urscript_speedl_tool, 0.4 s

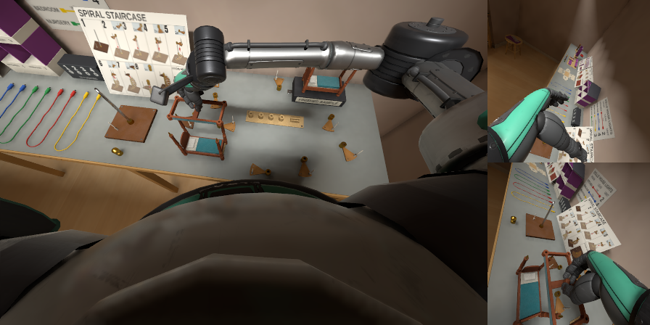R -138 378 326, 0 100 1, -70 -1 72, 5, tips 16 39 123, 21 60 124, 4 58 124, -10 40 66, -22 39 60. L -460 -82 289, -12 46 88, 92 -27 27, 96, tips 15 12 123, 21 -106 124, 4 -106 125, -13 -107 122, -28 -104 102. Base. Head -8 68. Camera 604, 0 93 37, 100 0 0

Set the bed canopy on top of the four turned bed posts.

speedl(in_tool([0.055, -0.014, 0.038, 0.00, 0.00, 0.00]), a=5) # right
rq_move(255) # right
set_thumb([0.000, 0.000, 0.000]) # right
set_index([0.000, 0.000, 0.000]) # right
set_middle([0.000, 0.000, 0.000]) # right
set_ring([0.000, 0.000, 0.000]) # right
set_little([0.000, 0.000, 0.000]) # right
speedl(in_tool([0.000, 0.000, 0.000, 0.00, 0.00, 0.00]), a=5) # left
rq_move(0) # left
set_thumb([0.000, 0.000, 0.000]) # left
set_index([0.000, 0.000, 0.000]) # left
set_middle([0.000, 0.000, 0.000]) # left
set_ring([0.000, 0.000, 0.000]) # left
set_little([0.000, 0.000, 0.000]) # left
set_base([0.000, 0.000, 0.000])
set_head([0.00, 0.00])
